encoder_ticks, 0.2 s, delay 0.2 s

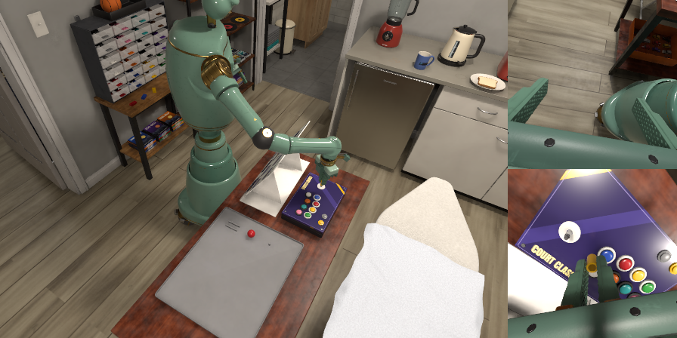R joints 46 50 -45 63 -147 97 138, 491 -482 856, 0 0 -100, 27 -96 0, 13. L joints -67 47 25 127 88 -35 -43, 209 352 867, 49 -42 -77, -65 -76 0, 110. Torso joints 391. Base. Camera 6 -1426 1930, 12 70 -71, 99 -14 3
2577,2621,1535,2760,378,3150,3615,13,1290,2582,2335,3499,3046,1653,1556,110,391,0,0,2048

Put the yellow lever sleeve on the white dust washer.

2626,2572,1467,2741,380,3137,3662,0,1290,2582,2335,3499,3047,1653,1554,110,391,0,0,2048
